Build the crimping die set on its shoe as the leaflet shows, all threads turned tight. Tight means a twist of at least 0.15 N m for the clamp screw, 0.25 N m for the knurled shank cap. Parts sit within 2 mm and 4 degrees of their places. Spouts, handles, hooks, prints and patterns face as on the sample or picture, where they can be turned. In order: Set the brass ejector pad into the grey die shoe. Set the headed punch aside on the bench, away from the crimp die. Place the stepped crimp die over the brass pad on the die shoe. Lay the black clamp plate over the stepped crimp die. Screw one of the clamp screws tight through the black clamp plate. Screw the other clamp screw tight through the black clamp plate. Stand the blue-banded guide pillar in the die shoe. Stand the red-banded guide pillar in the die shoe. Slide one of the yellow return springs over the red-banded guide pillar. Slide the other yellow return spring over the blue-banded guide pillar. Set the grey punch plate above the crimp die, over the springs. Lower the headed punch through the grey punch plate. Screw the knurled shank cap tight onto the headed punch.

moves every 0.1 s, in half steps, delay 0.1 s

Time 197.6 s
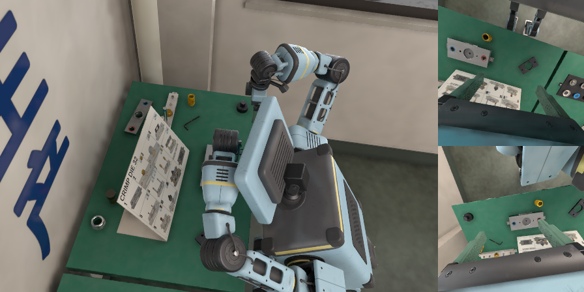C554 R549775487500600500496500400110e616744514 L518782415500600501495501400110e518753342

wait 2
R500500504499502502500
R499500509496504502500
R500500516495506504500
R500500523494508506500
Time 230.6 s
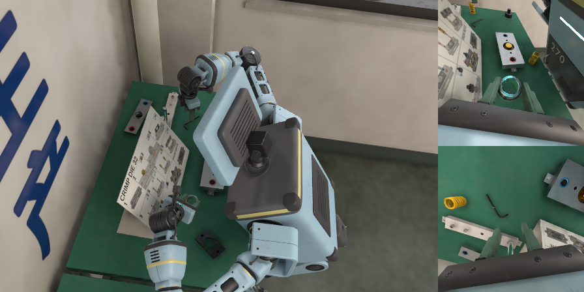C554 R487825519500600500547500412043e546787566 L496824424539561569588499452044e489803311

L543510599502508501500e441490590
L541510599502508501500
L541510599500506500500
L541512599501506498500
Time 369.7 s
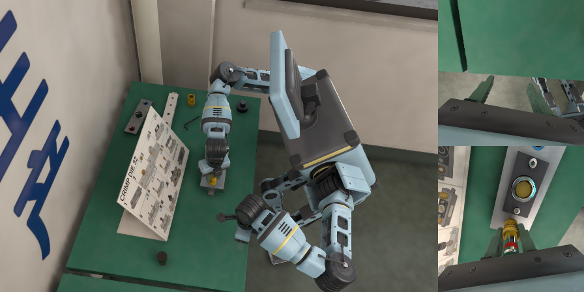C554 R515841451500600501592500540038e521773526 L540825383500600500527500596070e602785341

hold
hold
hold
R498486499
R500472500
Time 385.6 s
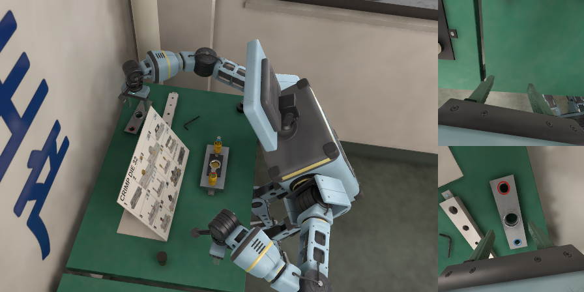C554 R429838536500600500403500526070e501790564 L519825370500600500527500596070e582785328

R502502501
R500514500
R498528499
R498542499
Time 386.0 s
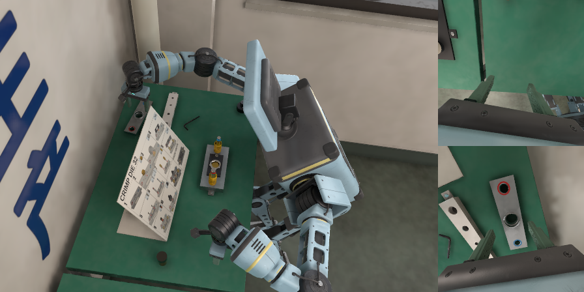C554 R429840536500600500403500526070e501791565 L520825370500600500527500596070e582785328

R498548499498500499500
R497544501
R498532499
R500524500
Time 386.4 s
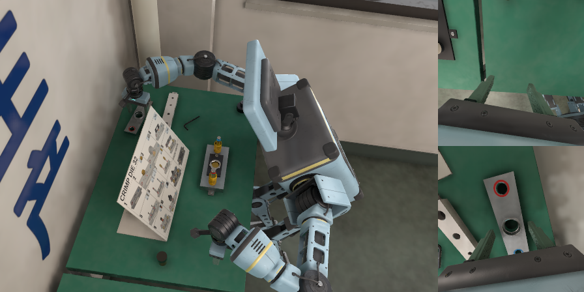C554 R429849536501600499404501526070e500796565 L520825370500600500527500596070e582785328

R500520500
R500518500
R500516500
R500510500
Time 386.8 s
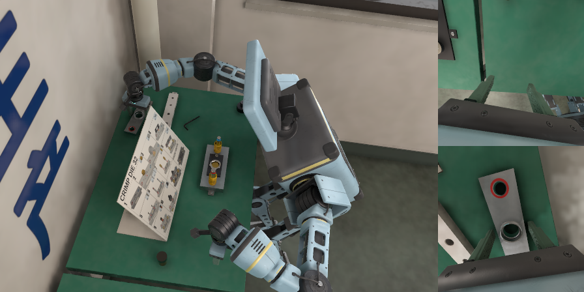C554 R429853536501600499403501526070e500798565 L520825370500600500527500596070e582785328

hold
hold
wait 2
R500500500500498500460
R500500500500498500460
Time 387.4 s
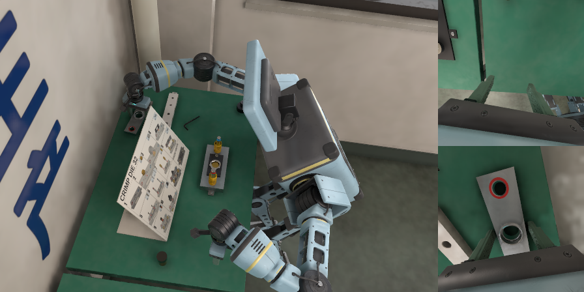C554 R429854536500600499403501526066e500798565 L520825370500600500527500596070e582785328

R500500500500500500460
R500500500500500500460
R500500500500500500490
R500500500500500500490
R500500500500500500490
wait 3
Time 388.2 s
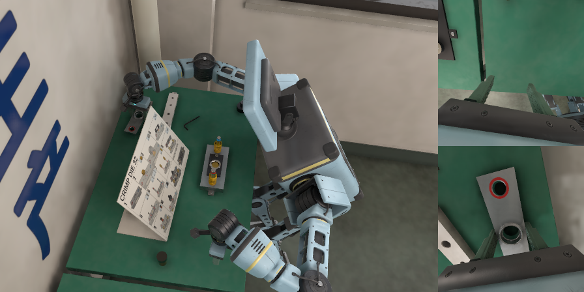C554 R429854536500600499403501525056e500798565 L520825370500600500527500596070e582785328

hold
R500490500
R500480500
R500456500
R501434498
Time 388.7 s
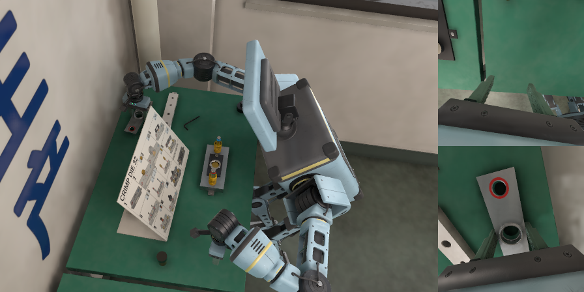C554 R429853537501600499403501525056e500797565 L519825370500600500527500596070e582785328

R502420497
R501426498
R501444498
R501464498
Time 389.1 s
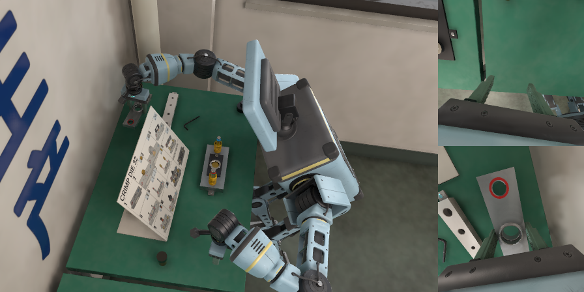C554 R429839536500600499403501525056e501791564 L519825370500600500527500596070e582785328

hold
R502486501
R502492501
hold
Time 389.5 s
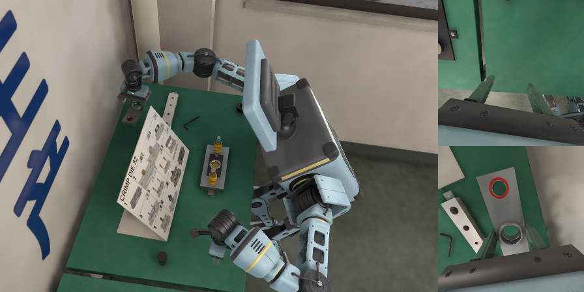C554 R429837536500600499403501525056e501790564 L519825370500600500527500596070e582785328

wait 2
R503490499
hold
R503488499
hold
R503490499
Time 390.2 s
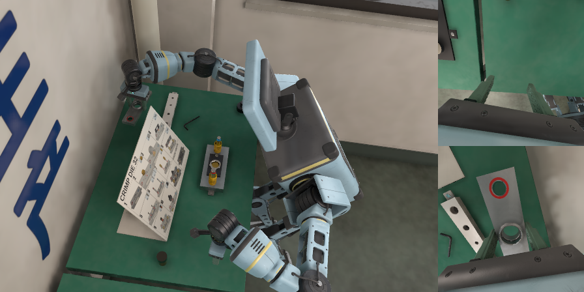C554 R429837536500600499403501525056e501790564 L519825370500600500527500596070e582785328

hold
B497501495
B488505482
B477511465
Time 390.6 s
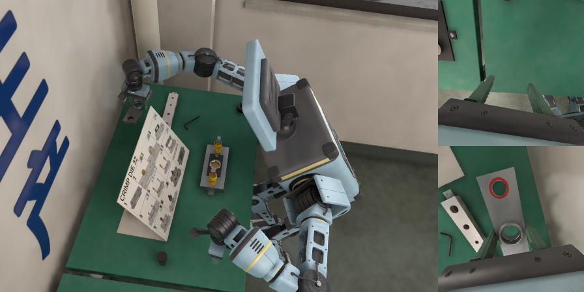C554 R431837540501600499404501527056e505790566 L518826371500600500529500596070e581785328

B468516449
B462519440
B460520438
B464518442
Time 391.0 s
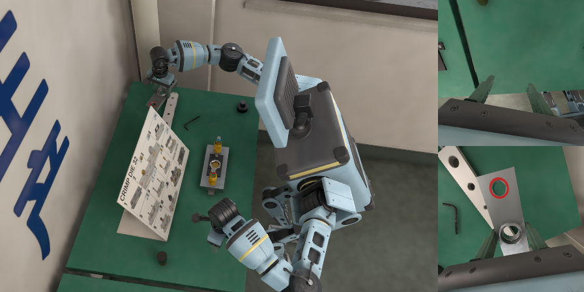C554 R463837564500600499410500544056e539790577 L520825383500600500545500589070e573785329

B471514453
B481509469
B492504487
hold
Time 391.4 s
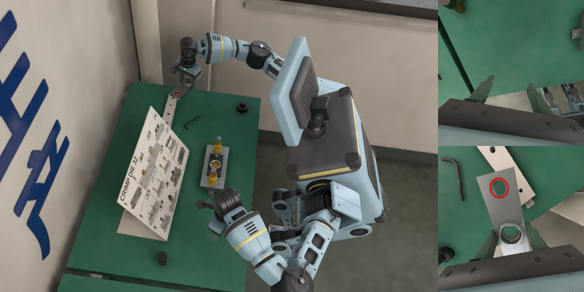C554 R484836575500600499415500553056e560790581 L522825389500600500554500584070e569785331

hold
hold
hold
hold
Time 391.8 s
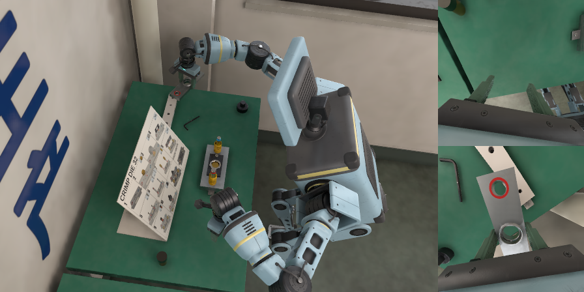C554 R482837575500600499415501552056e559790580 L521825389500600500554500584070e569785331

hold
hold
R504488486500498500500
R509486470500496500500
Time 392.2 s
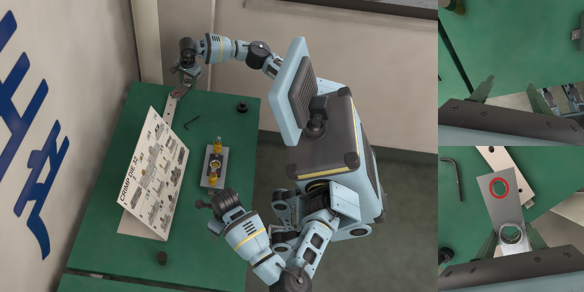C554 R482837574500600499414501552056e559790580 L521825389500600500554500584070e569785331

R511482446500494500500
R517478426500492500500
R520476409500490500500
R524476402500488500500
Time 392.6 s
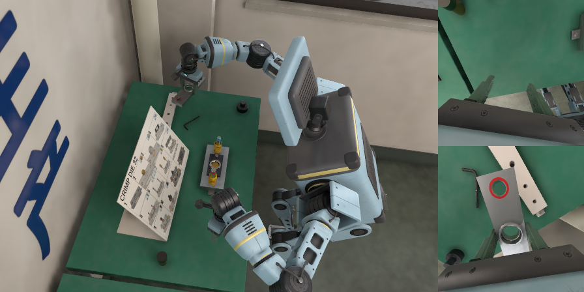C554 R485834559500600499412500547056e559789580 L521825389500600500554500584070e569785331

R526476399500486500500
R525478401500486500500
R525478401500486500500
R523476400500484500500e484480469
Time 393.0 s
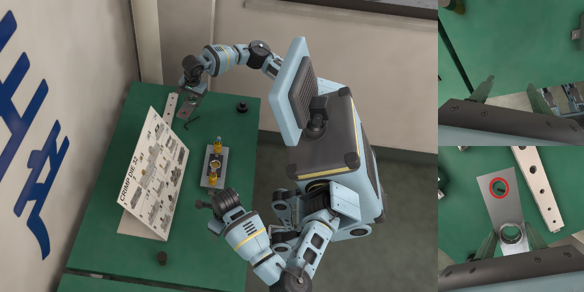C554 R491831537500600500407500538056e556787577 L521825389500600500554500584070e569785331

R523476400500484500500e481482465
R520474400500486500500e476486458
R519472399500488500500e474482450
R520474400500488500500e477482449
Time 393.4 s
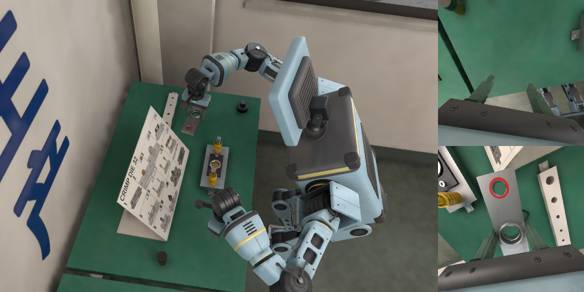C554 R495828515501600500404501527056e551784567 L521825389500600500554500584070e569786331

R519470402499486502500e477478444
R519468402500486500500e479478438
R519466402500488500500e480476432
R518464404500490500500e485478432
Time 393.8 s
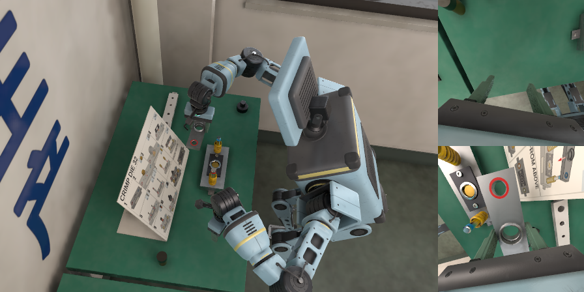C554 R499823494500600500402500518056e546780554 L521825389500600500554500584070e569785331

R515464409500492500500e487480429
R514466415500492500500e492480432
R511476432499494502500e494488445
R507486450499494502500e496494460
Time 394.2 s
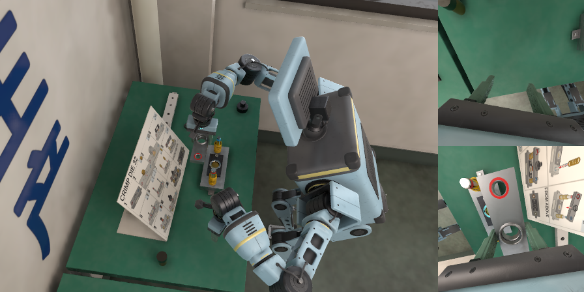C554 R502817476500600500401500512056e544776539 L521825389500600500554500584070e569785331

R504502474e498500480
R501512491e496504491
R502510501e499504502
hold
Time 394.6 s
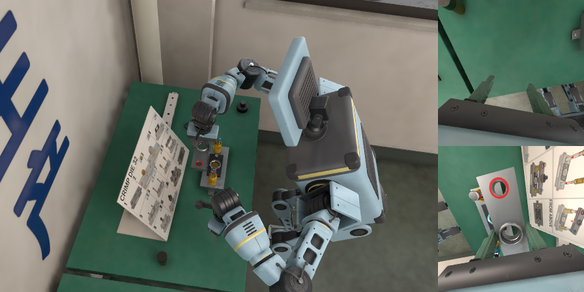C554 R502820472500600500401500510056e543778537 L521825389500600500554500584070e569785331

hold
hold
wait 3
R500492500
R499492502
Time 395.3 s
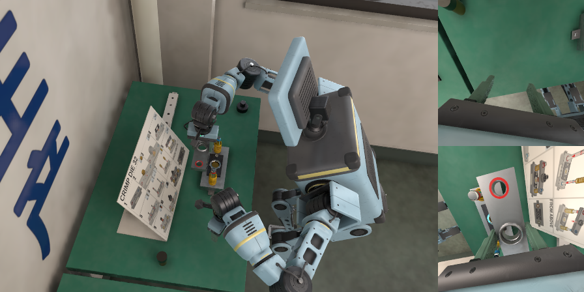C554 R503820472500600500401500511056e543778537 L521825389500600500554500584070e569785331

hold
hold
hold
R514492497
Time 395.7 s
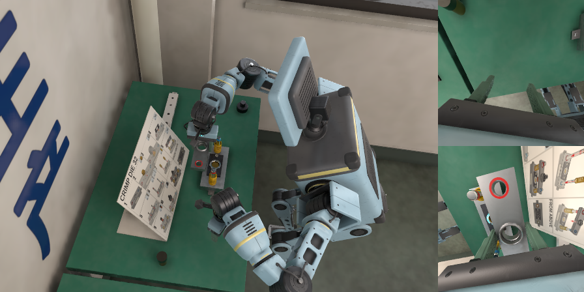C554 R502820472500600500401500511056e543778537 L521825389500600500554500584070e569785331

R528492496
R545494495502500501500
R555494494
R554496493501500498500
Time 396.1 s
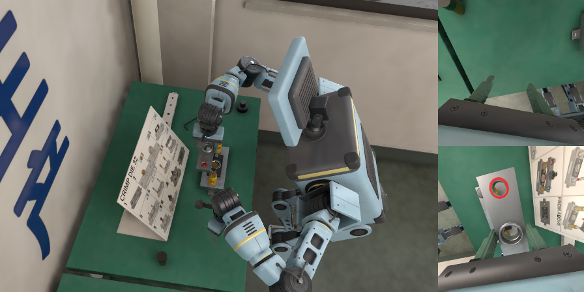C554 R511821471499600500401499511056e544777540 L521825389500600500554500584070e569785331

R544496494
R525500497
R510504499
R503506499
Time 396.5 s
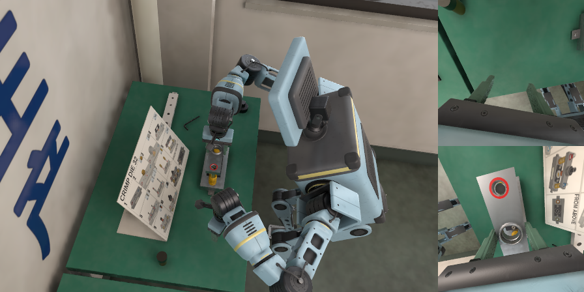C554 R517823470500600501401500511056e544777542 L521825389500600500554500584070e569785331

R501506498
R500508500
R502512501
R502516501
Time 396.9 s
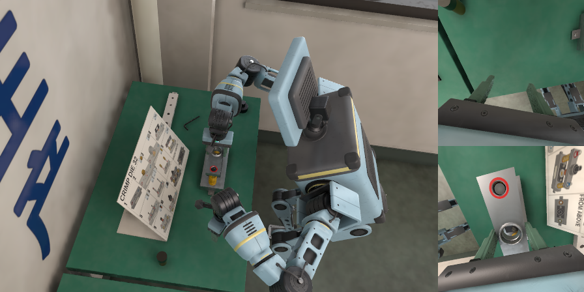C554 R517826470500600500401500511056e543779542 L521825389500600500554500584070e569785331

R500518500
R500518500
R502512501
R502508501
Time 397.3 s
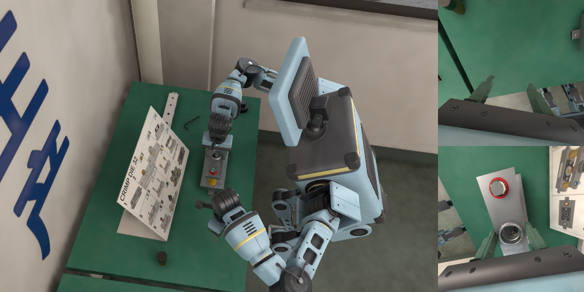C554 R517832470500600501401500511056e543782543 L521825389500600500554500584070e569785331

R502504501
R500500500
hold
hold
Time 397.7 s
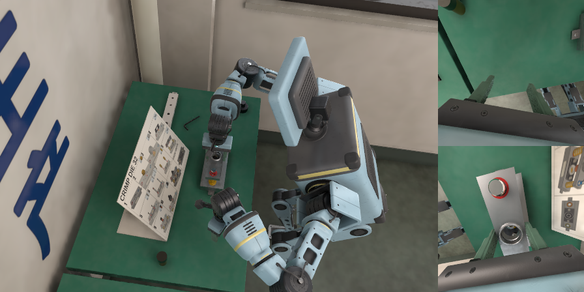C554 R517833470500600500401501511056e542783543 L521825389500600500554500584070e569785331

R502502501502500501512
hold
hold
hold
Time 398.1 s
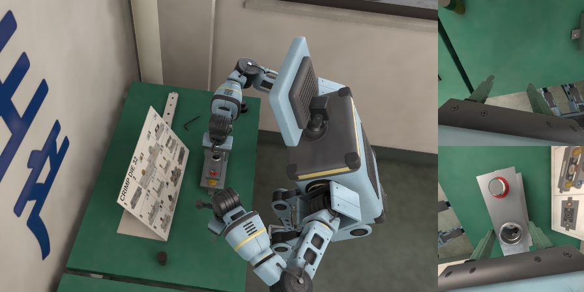C554 R517833470500600500401500511068e542783543 L521825389500600500554500584070e569785331

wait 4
R498502499
hold
hold
hold
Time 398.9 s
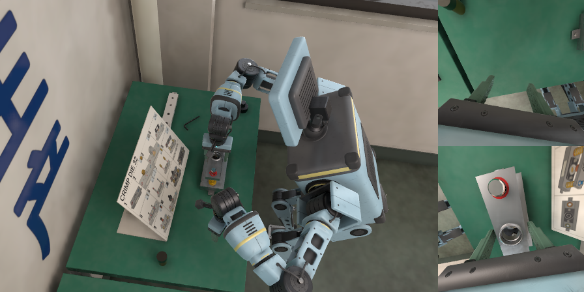C554 R517834470500600501401500511068e542783543 L521825389500600500554500584070e569785331

R500486500 L487500494500498500481
R500472500e505478499 L468502488500496500500
R499462502500502500500 L442506479500494500500
R500460507500506500500 L420510470500492500500
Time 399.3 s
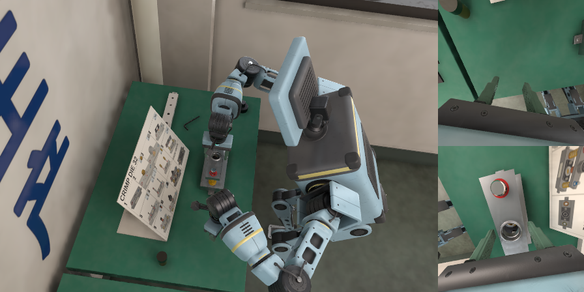C554 R517828470500600501401500511068e543779543 L514826387500600501552500586051e566785332

R499468525500514500500 L405510464500490500500
R498480543500524500500 L399510462500488500500
R499482567500536500500 L396510463500488500500e454492538
R504482586500546500500 L396510463499488502500e450490545
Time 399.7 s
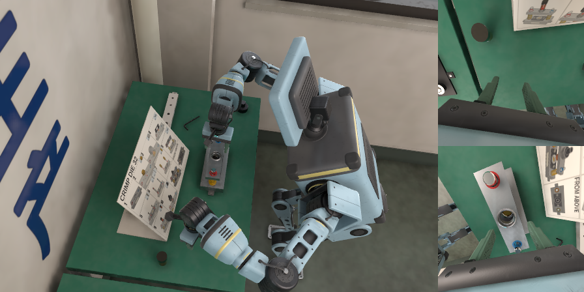C554 R517823479500600501404500529068e546777550 L492828378501600501544499590051e557785339

R519486596500552500500 L401506464499490502500e447496550
R534492595500554500500 L408504466497490501500e445496556
R542500593500554500500 L429508474
R545506592498556499500 L454514484499496502500
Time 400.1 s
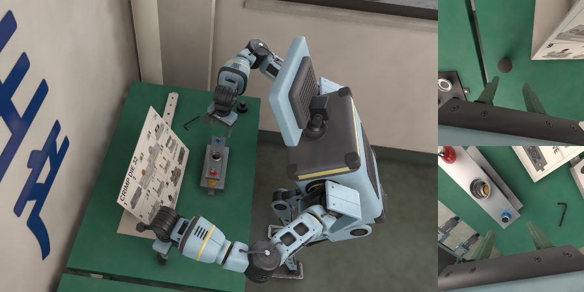C554 R523821500499600500423499564068e555775570 L473829371500600500538500592051e546784350

R545510592501556498500 L477524491
R543510591501554498500e566504577 L492526498
R539508582500548500500 L498518499
R532506571500542500500 L500506500
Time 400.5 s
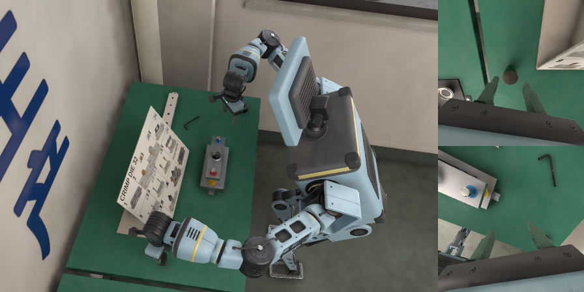C554 R532823520500600500455500589068e569777587 L470834370500600500537500593051e544786351

R523506551501530498500
R514504532501518498500
R506502513
R501502503500502500500
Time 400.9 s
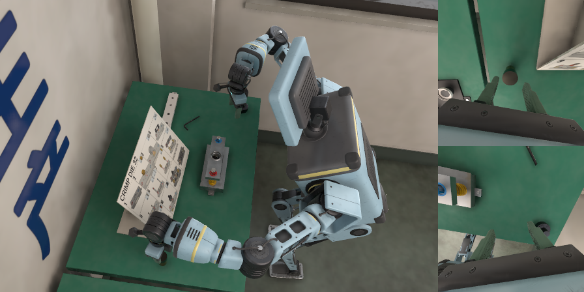C554 R536824527500600500469500595068e576779593 L470834370500600500537500593051e545786351

R500500500
hold
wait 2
L498512499
L497524498
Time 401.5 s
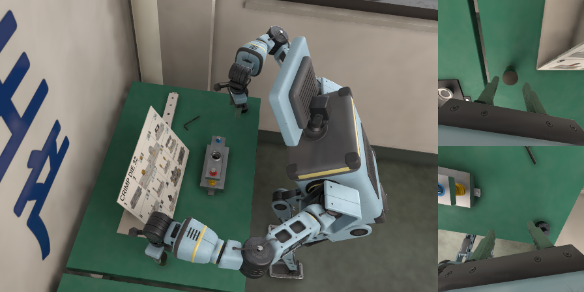C554 R536824527500600500470500595068e576779593 L470834370500600500537500593051e544786351

L498528496
L499524497
L500518500
L500516500
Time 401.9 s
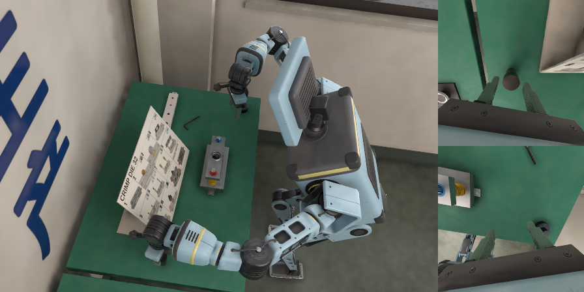C554 R536824527500600500470500595068e576779593 L470840370500600500537500593051e544789351

L500510500
hold
hold
L500500500500500500460
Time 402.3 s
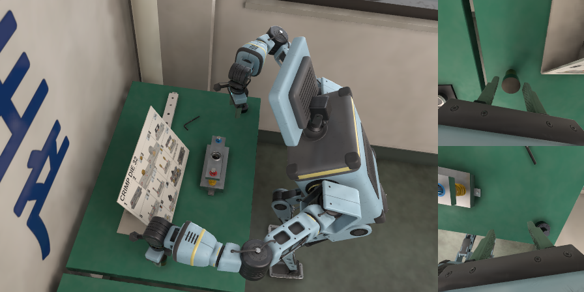C554 R536824527500600500470500595068e576779593 L470841370500600500537500593051e544789351

L500500500500500500460
L500500500500500500460
L500500500500500500490
L500500500500500500490
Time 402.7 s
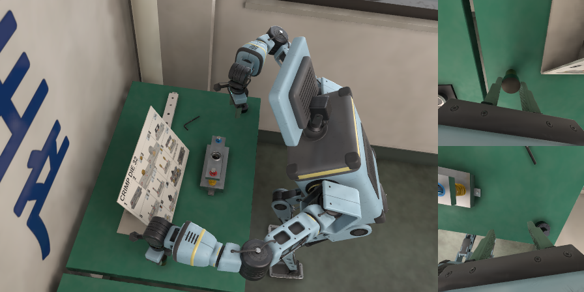C554 R536824527500600500470500595068e576779593 L470841370500600500537500593036e544789351

L500500500500500500490
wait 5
L501486503
L501472505500502500500
L509462520500508500500
L521458538500514500500
L532456559502522501500
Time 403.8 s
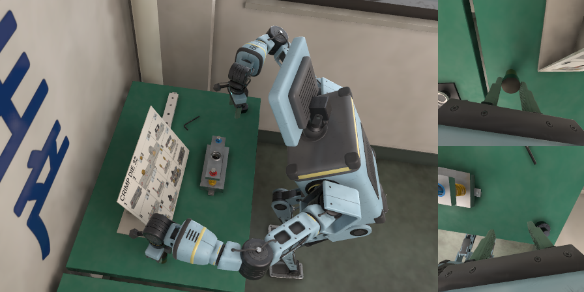C554 R536824527500600500470500595068e576779593 L471836373500600500541500591036e545787351

L541456576500530500500
L542456586500534500500e503474507
L541458590501534498500e498470515
L540458592501534498500
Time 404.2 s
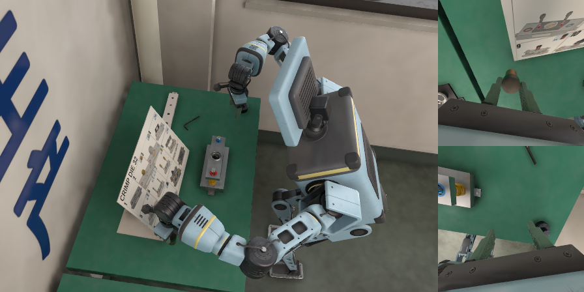C554 R536824527500600500470500595068e576779593 L480827389499600500560500580036e546781352

L538456593500534500500
L538458593500534500500
L538458593502534501500
L536458592503534499500
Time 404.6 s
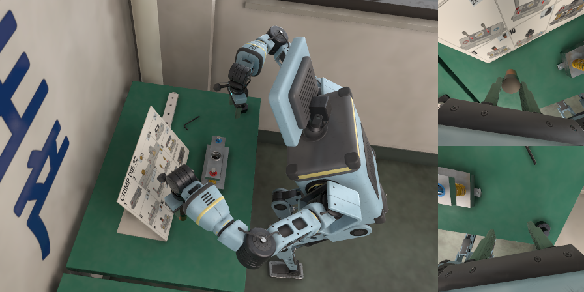C554 R536824527500600500470500595068e576779593 L488818410500600500579501562036e543777358

L536460592501534498500
L538462593500534500500e485468552
L537462594500534500500
L538464595500534500500
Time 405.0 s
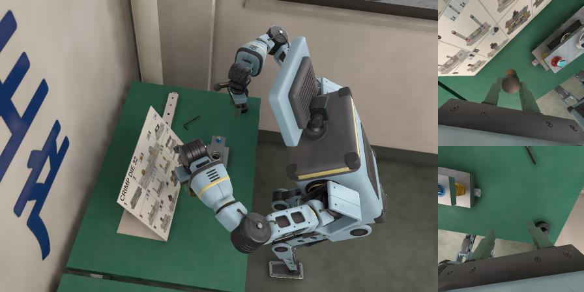C554 R536824527500600500470500595068e576779593 L497810430500600500592500539036e539771370

L541470595500534500500
L544478594500534500500
L544484594501534498500
L548494592501534498500e491488565
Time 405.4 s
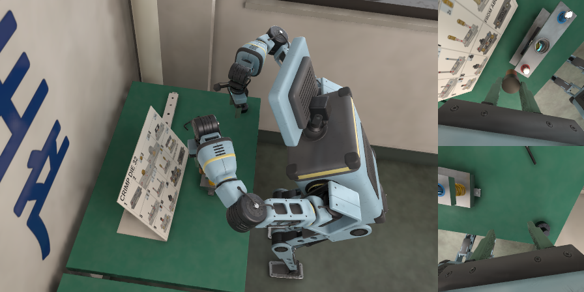C554 R536824527500600500470500595068e576779593 L506805451500600500599500514036e535767385

L546504586502532501500e494490560
R500500500 L540514569502526501500e494496548
L529520548500520500500
L517524526
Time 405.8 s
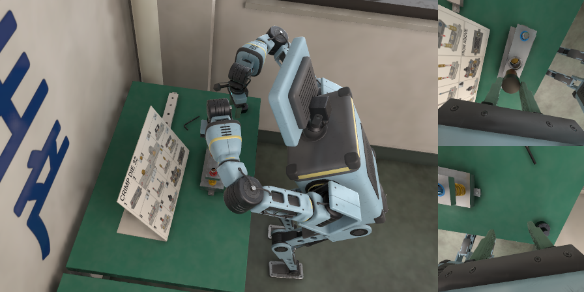C554 R536824528500600500470500595068e576779593 L515806468500600500600500492036e534766395

L507526511501504498500
L502516501
hold
hold
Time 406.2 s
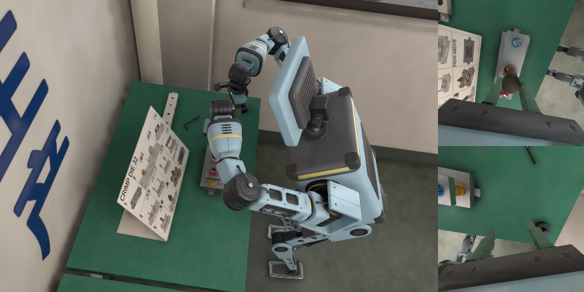C554 R536824527500600500470500595068e576779593 L517811470500600500599500488036e533768396

hold
hold
L496508502499500502500
L493518503
L495522504499500502500
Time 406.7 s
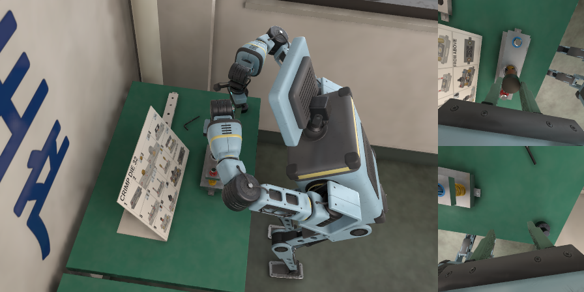C554 R536824527500600500470500595068e576779593 L516812470499600500599500489036e533769397

L499520502
L500520500
L500520500
L500524500
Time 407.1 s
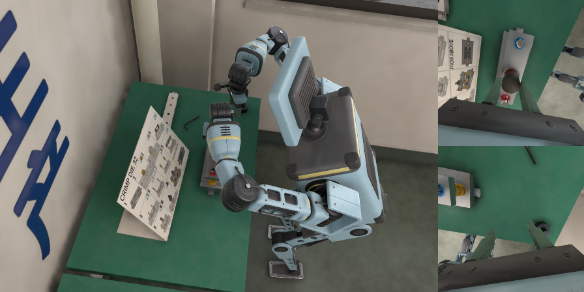C554 R536824527500600500470500595068e576779593 L515817471499600499599501489036e532771396

L500528500
L500526500
L502520501
L502516501
